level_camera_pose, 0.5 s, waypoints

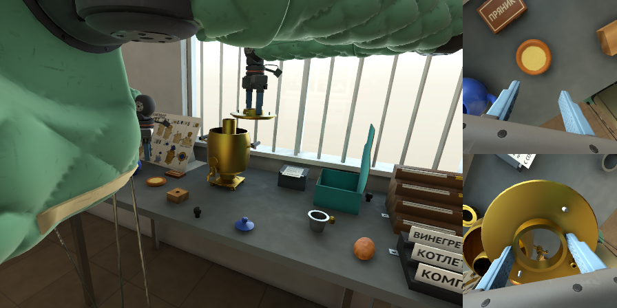R 86 84 882, 1 100 0, 33 -1 -94, 78. L -344 297 941, 1 100 -1, 24 -1 -97, 59. Base. Camera 437, 1 28 96, 100 -3 0
R521521470501600500533499406078 L414574485501600499524499403059 B500500500

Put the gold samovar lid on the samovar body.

R501522495500600501533500405069
